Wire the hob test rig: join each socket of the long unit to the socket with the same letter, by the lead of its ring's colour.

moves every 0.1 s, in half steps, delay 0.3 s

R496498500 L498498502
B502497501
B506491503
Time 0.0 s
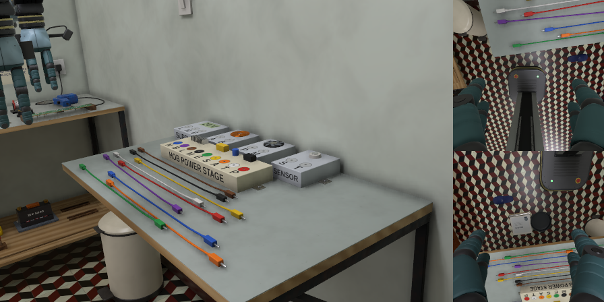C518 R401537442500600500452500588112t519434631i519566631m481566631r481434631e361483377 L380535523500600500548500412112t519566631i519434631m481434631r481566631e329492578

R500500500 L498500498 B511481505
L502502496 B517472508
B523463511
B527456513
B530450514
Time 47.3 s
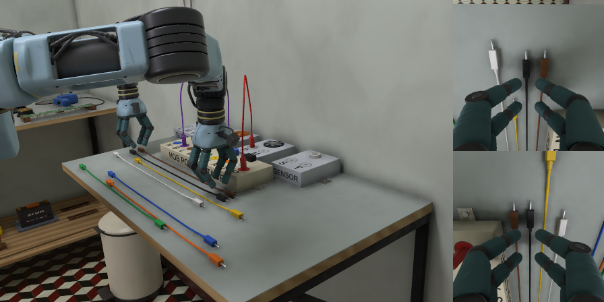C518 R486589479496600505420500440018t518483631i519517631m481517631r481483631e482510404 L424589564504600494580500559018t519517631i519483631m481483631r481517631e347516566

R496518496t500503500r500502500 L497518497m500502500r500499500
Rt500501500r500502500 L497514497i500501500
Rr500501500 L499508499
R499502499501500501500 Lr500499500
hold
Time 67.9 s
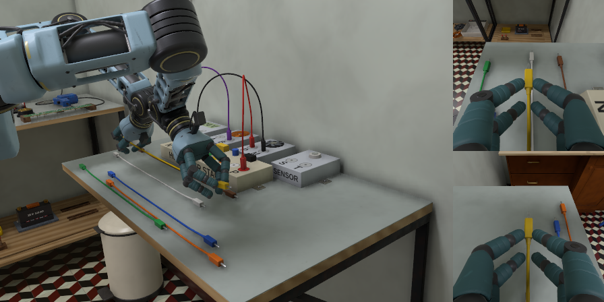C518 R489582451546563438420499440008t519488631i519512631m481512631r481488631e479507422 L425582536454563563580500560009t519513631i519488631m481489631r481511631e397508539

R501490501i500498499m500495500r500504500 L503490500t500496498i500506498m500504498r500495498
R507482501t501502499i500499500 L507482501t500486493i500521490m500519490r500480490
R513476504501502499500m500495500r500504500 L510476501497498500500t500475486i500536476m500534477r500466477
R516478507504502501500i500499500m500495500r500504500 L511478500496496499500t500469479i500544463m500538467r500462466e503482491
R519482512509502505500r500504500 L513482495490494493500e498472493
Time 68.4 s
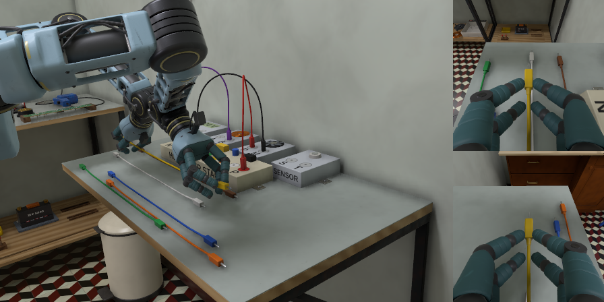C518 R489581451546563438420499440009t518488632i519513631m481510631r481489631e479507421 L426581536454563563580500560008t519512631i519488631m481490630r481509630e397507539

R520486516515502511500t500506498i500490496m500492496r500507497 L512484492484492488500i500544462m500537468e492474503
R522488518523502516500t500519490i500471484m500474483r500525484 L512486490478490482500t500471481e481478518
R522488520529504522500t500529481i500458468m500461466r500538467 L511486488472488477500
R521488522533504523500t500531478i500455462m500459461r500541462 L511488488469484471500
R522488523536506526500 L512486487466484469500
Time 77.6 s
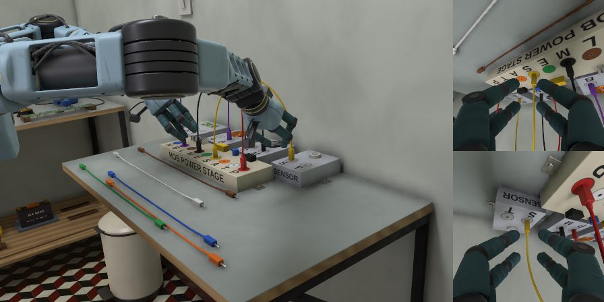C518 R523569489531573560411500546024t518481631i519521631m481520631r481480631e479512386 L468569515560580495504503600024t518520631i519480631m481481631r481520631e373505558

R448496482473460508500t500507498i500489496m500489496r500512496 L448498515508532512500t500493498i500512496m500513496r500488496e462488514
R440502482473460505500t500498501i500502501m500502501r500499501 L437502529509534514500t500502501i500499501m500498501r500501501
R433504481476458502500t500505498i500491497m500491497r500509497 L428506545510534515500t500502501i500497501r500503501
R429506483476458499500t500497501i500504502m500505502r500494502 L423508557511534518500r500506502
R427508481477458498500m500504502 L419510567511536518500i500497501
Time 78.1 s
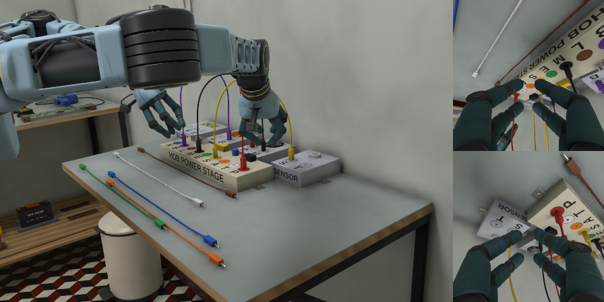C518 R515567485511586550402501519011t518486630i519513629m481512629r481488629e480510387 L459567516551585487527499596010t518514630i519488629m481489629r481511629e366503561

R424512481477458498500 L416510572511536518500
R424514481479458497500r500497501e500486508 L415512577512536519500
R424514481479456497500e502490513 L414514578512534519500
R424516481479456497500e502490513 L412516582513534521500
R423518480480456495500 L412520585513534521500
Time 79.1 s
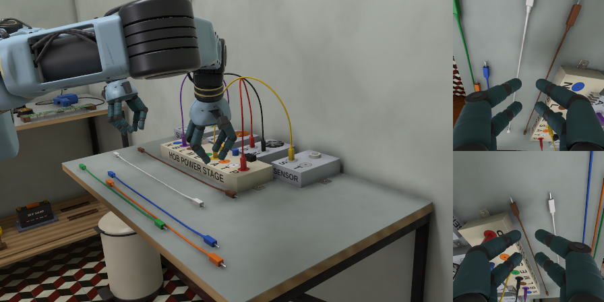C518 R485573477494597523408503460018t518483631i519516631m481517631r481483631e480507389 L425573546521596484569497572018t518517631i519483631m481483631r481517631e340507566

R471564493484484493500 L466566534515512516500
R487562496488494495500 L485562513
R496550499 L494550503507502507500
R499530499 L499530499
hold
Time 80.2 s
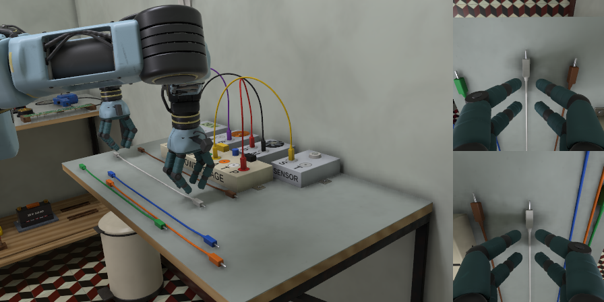C518 R474589474496600505419500441018t518483631i519516631m481517631r481483631e481510399 L412589559504600494581501559018t518517631i519483631m481483631r481517631e337511566

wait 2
R498512496 L496512496
R497526494t500504500i500496500m500495500r500505500 L494526495501500499500t500495500i500504500m500504500r500495500
R497532494e500508511 L493534493
R498530496m500496500 L494532495i500504500m500504500r500496500e504508501
R498524496t501500500m500498499r500502499 L496526496t500499500i500502500m500501500e507506501
R499518499t501500500m500498499r500502499 L499518499i500499500e507502501
R497514497 L499512499t500499500i500501500m500501500r500498500e506500500
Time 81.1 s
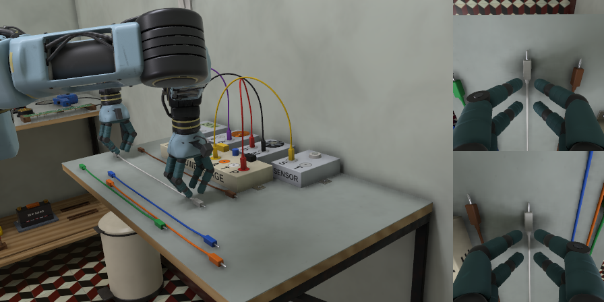C518 R474592474496600505419500441013t518486631i519514631m481514631r481486631e482511399 L412592559504600495581500559013t518514631i519485631m481485631r481514631e337512566

R499506499i500499500
hold
hold
hold
R500486497494500497500 L501486496504500504500
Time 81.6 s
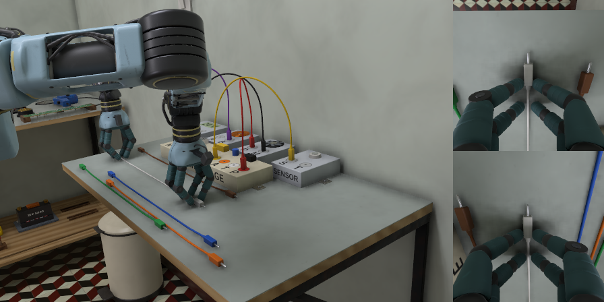C518 R473596474497600505419500441011t519486631i519513631m481511630r481489630e482512400 L411596559504600495581500559010t518513631i519487631m481487631r481511631e338512566

R501472496488500492500 L503472491510500510500
R504460493480500487500 L508460486519500515500
R507458487475500482500 L511458480525500518500
R511460480470500480500 L515460473531500523500
R515464475465498476500 L520462467533500526500
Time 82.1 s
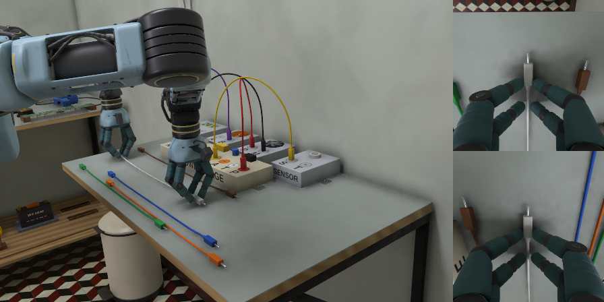C518 R474593473500600500419500441011t519486631i519513631m481511630r481489630e481510402 L412593558500600500581500559010t518512631i519487631m481488631r481511631e341511566

R520468470464498474500 L523468461536500528500
R521472465462498473500 L525472458538500527500i500502500
R524478462462500473500 L525478455538500527500
R524482460461500472500 L527482454538498527500i500502499
R525486458462500470500 L527486454536498528500
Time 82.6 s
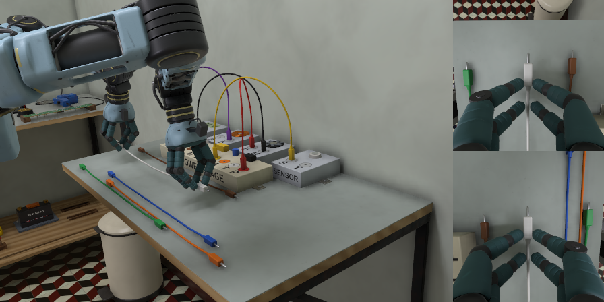C518 R478585468517596476419499441011t519486631i519513631m481511630r481489630e480504411 L416585552482595524581501559010t518512631i519487631m481488631r481510631e359504563

R528488458464498472500e489488544 L527490454536500526500
R528492458465498473500 L527494454536500526500
R528494458465498473500 L525496455535500524500
R524498460469500477500 L523498458532500522500
R521500465472500480500 L519500465526500519500
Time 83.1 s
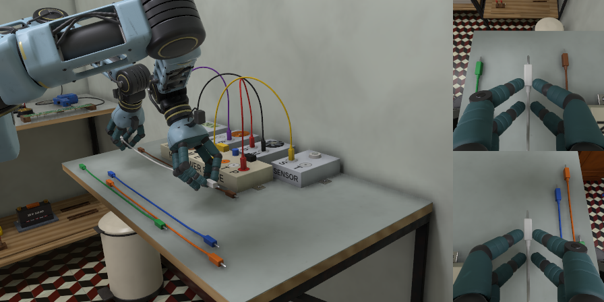C518 R483582459533582454420499441011t519486631i519513631m481511630r481489630e479501417 L421582544465582545580501560010t518513631i519487631m481488631r481510631e378503555

R515500473480500484500 L512500473520500513500
R509500481485500489500 L508500480513500509500
L504500490509500505500
R501498496496500496500
L499500499
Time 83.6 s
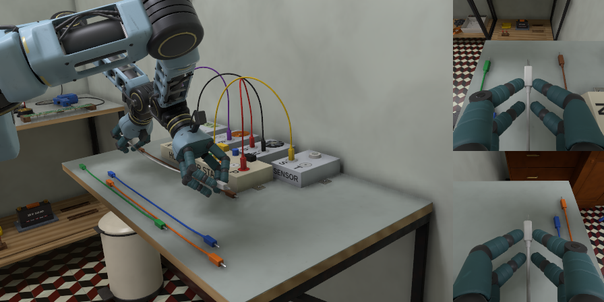C518 R489582451545565439420500440011t519486631i519513631m481511630r481489630e477502424 L425582536454565561580500560010t518513631i519487631m481488631r481510631e396507540

hold
hold
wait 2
R496500499 L496500502
hold
hold
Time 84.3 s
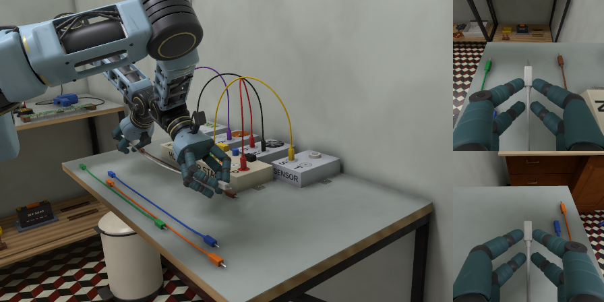C518 R489582451546563437420500440011t519486631i519513631m481511630r481489630e477502425 L426582536453563562580500560010t518513631i519487631m481488631r481510631e397508539

hold
hold
R504490498t500508497i500488494m500488495r500512495 L504490498t500491496i500513495m500512495r500488494
R508482497t500519491i500472484m500472484r500528484 L510482498t500480490i500529484m500528484r500472483
R515478498501498501500t500528483i500460469m500462470r500538470 L515476495t500470481i500541468m500539469r500461468e507484487
R520478499503498503500t500530480i500458465m500463467r500537467 L517478491497500497500t500469479i500543463m500537467r500463467e509482484
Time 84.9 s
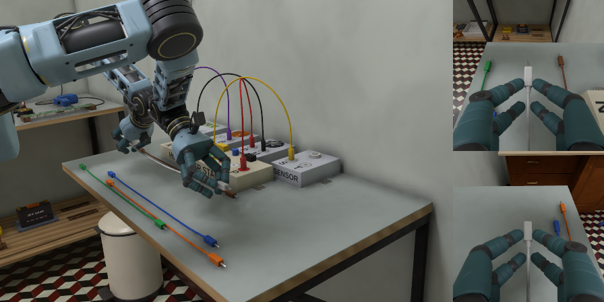C518 R489582451546563437420500440009t519487630i519512631m481509630r481491630e477502425 L426582536453563562580500560008t518512631i519488631m481490630r481509630e397508539

R524482503507500507500m500463467 L518482487493498493500i500543463m500537468e505474486
R527486506513500509500t499528482 L518486484488496489500e500480494
R529488510520500513500 L518488481481490482500e490482507
R529488513526500519500 L516486480474488478500t501471481
R530486514531502523500 L516486480469486474500
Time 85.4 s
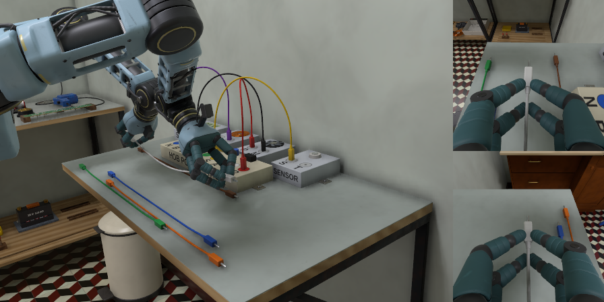C518 R494578451544567440420499440005t519489629i519510630m481505628r481495628e477499421 L429578534455566559579500561005t518509629i519489630m481494628r481504628e398503536

R532486513535502524500 L516488480468484473500
R532486513536502526500 L518488478468482470500
R533488514536504526500 L519486477466482469500
R536488517539506525500 L522486471468482467500
R539486520540508524500 L527484468469482466500
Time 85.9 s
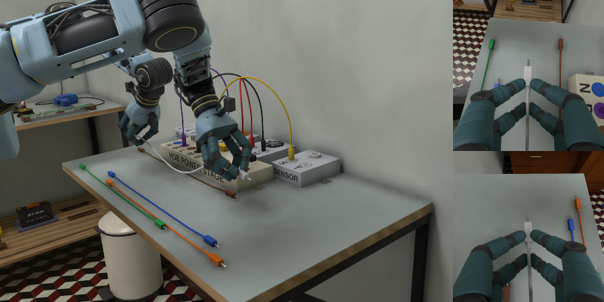C518 R500576454531584456419499441005t518489629i519510630m481505628r481495628e479498409 L434576529463584539572499569005t519509629i519489630m481494628r481504628e392500542

R543486521539510523500 L535484462472478466500e475512526
R545484522538512521500 L544484456475476466500
R546484524536514520500 L551484451478472465500
R545484525535516519500 L556484448482470467500
R543486527533518517500 L560484447483466468500
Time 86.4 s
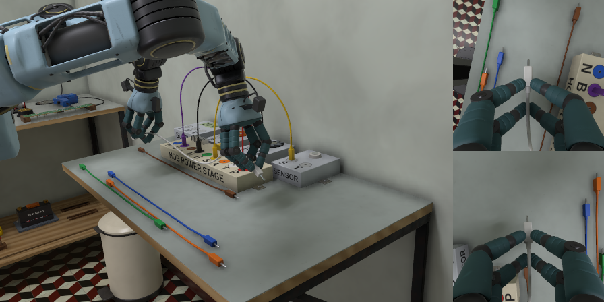C518 R508574459514597478416500445005t518489629i519510630m481505628r481495628e480500400 L440573522480596518563499578005t519509629i519489630m481494628r481504628e386500548

R543486527532520516500 L563484447483466468500
R541486527530522514500 L565486448483466468500
R541486527530524514500 L565486451485464467500
R539488528532524513500 L565486451486464468500t499471481i501544462
R539488528531526510500 L565486454487464466500
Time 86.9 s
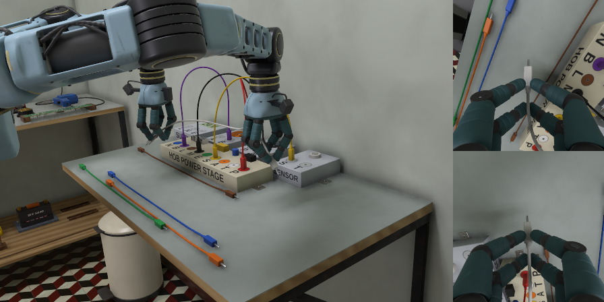C518 R518571466498600504409500458005t518489629i519510630m481505628r481495628e481505398 L455570510503600501541497591005t519509629i519489630m481494628r481504628e388502547

R541490530531528507500 L564488458487466466500
R539490531533530506500 L561490467492468465500
R535492533533532503500 L554494477493472466500
R529496530531536499500 L549496486496476466500
R524498527531538496500t501528482i499458464 L541500494497480468500
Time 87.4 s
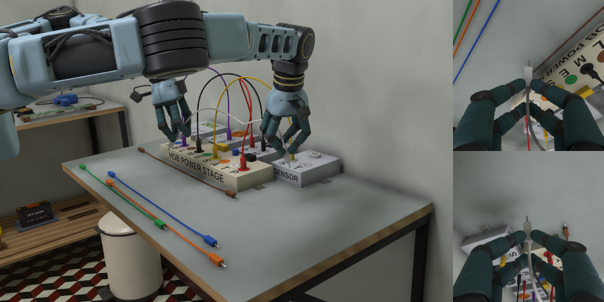C518 R526569471492597525404499474005t518489629i519510630m481505628r481495628e481508399 L468567501524597496518499598005t518509629i519489630m481494628r481504628e391502545

R519502526530540495500 L535504500499484472500
R514504526528540496500e498506476 L533506503500486473500
R511506529528540496500e498506479 L531508505501486476500
R511508532527540498500e498504487 L533510506501486476500
R511510535527540498500 L537512507502488474500e512510490
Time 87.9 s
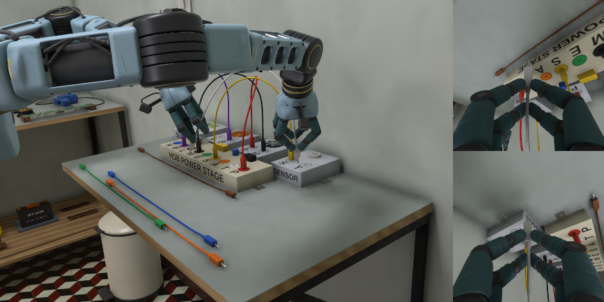C518 R533569478503589546400503500005t519489629i519510630m481505628r481495628e481511396 L479567499546589500502500600005t518509629i519489630m481494628r481504628e392502543

R513514539525536499500 L541514508500488473500e514514488
R516514545521530501500 L547514508499490472500e516518485
R519516550518522501500 L550516508499492472500e515528487
R520516554514516502500 L553516508499494472500e515544490
R519514547510512501500 L547514508498496476500e511550494
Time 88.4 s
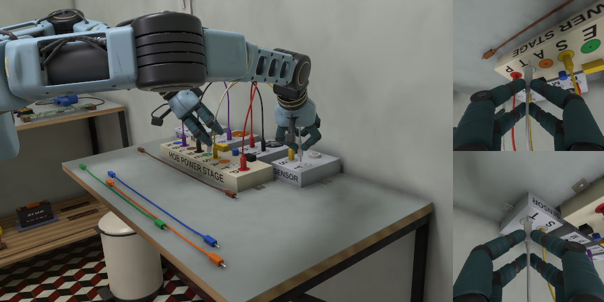C518 R537571486519578559404501529005t519489629i519510630m481505628r481495628e481511393 L488570501561579505492500600005t518509629i519489630m481494628r481504628e394504541

R516510539507508501500 L537512507496496480500e510550495
R508506524 L521508506498498487500
R500502511 L509502503
hold
hold
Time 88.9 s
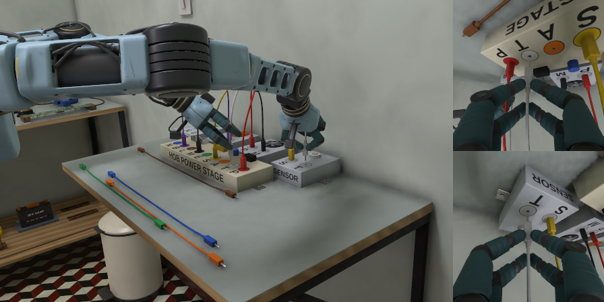C518 R542574496524573564408496539005t519489629i519510630m481505628r481495628e482515403 L499573502573568506488503599005t518509629i519489630m481494628r481504628e397513539

Lt500472482i501544461
hold
hold
hold
R496496502
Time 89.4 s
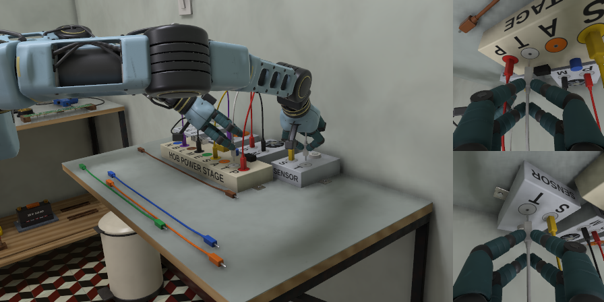C518 R542575497524573564408496539005t519489629i519510630m481505628r481495628e482516403 L499573502574567506488503599005t518509630i519489630m481494628r481504628e397514539

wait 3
R496498499500500497500 L497500500499500504500
R494498497 L499500501500500508500
R494502497501502496500 L499502501499500513500
R494504497501502496500 L499506499498500511500
R494508497 L497510500
